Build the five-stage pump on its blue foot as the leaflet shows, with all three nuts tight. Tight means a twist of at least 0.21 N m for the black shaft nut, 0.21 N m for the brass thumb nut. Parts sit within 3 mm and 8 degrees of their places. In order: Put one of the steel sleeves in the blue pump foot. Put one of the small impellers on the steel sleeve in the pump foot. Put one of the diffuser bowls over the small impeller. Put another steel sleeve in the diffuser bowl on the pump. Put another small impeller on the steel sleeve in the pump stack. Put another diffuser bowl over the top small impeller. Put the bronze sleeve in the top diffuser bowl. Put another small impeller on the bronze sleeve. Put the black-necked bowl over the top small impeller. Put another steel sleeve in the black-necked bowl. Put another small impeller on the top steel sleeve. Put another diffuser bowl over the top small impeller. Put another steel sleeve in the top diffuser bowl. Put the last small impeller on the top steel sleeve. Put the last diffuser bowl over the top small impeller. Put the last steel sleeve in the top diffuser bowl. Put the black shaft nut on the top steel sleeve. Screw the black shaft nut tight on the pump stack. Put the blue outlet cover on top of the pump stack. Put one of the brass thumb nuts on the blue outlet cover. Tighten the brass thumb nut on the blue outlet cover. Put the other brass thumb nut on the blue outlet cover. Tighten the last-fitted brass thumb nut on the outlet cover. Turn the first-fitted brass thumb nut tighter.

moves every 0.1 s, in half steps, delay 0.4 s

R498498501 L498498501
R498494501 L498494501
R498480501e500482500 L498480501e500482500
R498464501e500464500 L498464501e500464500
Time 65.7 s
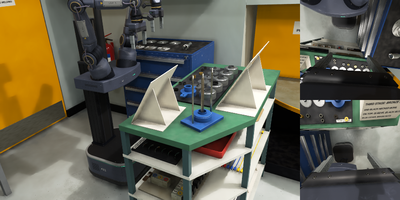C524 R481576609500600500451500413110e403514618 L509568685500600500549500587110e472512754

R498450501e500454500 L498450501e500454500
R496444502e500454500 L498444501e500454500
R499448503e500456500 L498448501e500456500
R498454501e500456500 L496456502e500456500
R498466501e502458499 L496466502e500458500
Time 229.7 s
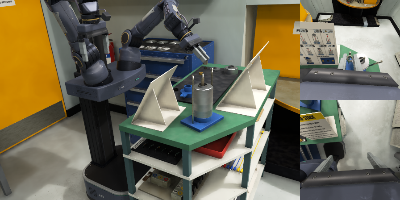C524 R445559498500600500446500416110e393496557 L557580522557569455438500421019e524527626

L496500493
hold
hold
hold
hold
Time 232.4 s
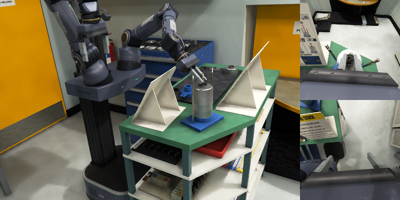C524 R445559498500600500446500416110e393496557 L553599512557568455438499421033e523537614

hold
L482484516
L464470534500500500504
L454456559
L456458581502496503500
L483476598505488509500
L512498608507482515500e515470570
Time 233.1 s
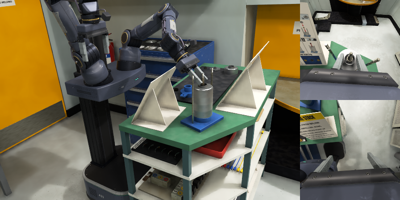C524 R445559498500600500446500416110e393496557 L551597514557568454438499421038e523533617

L533512614508478516500e523480575
L540518614508478516500
L541518611508480516500
L542520613508480516500
L542518613508478516500
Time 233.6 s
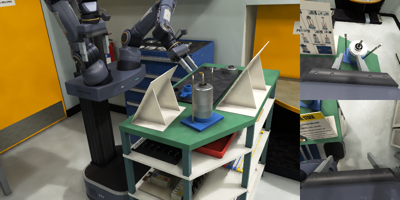C524 R445559498500600500446500416110e393496557 L548592539556574463447498415042e524522634

L541518611508478516500e508492570
L540518610507480515500e507494569
L540520610507480515500
L539518608507480515500
L538518611508480516500
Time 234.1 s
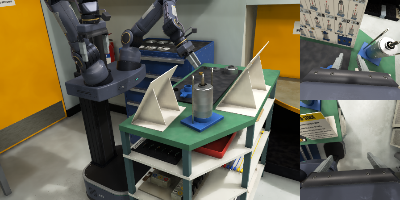C524 R445559498500600500446500416110e393496557 L558597567550583478464497407042e526517652

L539516608507480515500
L540516610506480510500
L541516609504480500500e486494549
L543514607504480491500e481492545
L545514606502480485500
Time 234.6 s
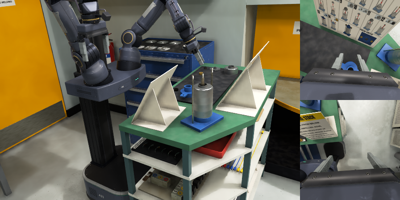C524 R445559498500600500446500416110e393496557 L569602595542590491481499402042e525515668

L545512606501480483500
L544512605502480485500
L544512609504480483500
L543514607504480483500
L543512607501480483500
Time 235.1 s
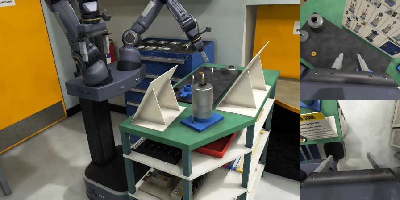C524 R445559498500600500446500416110e393496557 L580606622549587501499502400042e520512679

L544512609501478483500e497506525
L542512606501480483500
L543514607504480483500
L544514609504480483500
L541516604503480482500
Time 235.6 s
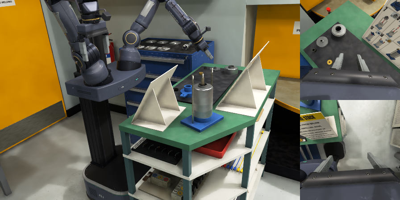C524 R445559498500600500446500416110e393496557 L591609647559580511515502401042e517511685

L537526602501480483500
L535546591e531542530
L530564575
L519562554502498499500
L513554539
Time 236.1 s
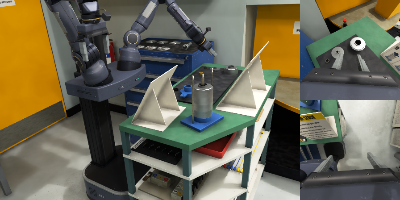C524 R445559498500600500446500416110e393496557 L604615677567570525535500406042e519516690

L508536524
L502520515
L500506507
hold
L499498498
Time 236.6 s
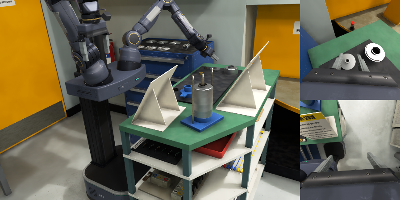C524 R445559498500600500446500416110e393496557 L609629691567569528537501407042e527527696

hold
hold
hold
L497498499
L496498498
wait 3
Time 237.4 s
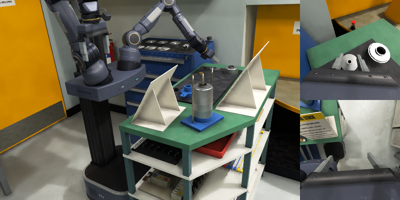C524 R445559498500600500446500416110e393496557 L609630691567568528537501407042e527528697

L497522499499500498500
L497546499
L497556499
L500546500
L497530499
hold
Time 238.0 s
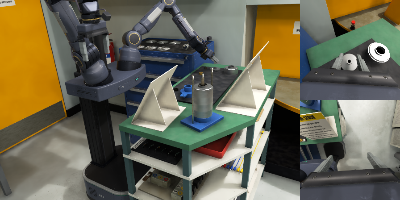C524 R445559498500600500446500416110e393496557 L609633691568568527537500407042e530531698

hold
L498498501500500500460
L498498501500500500460
L498498501500500500460
hold
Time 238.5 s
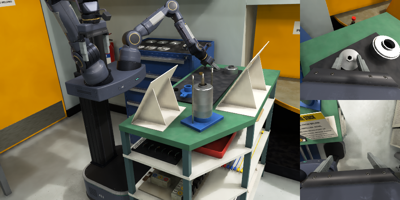C524 R445559498500600500446500416110e393496557 L609642691568568527537500407042e533537699

L498498501500500500462
hold
hold
hold
hold
hold
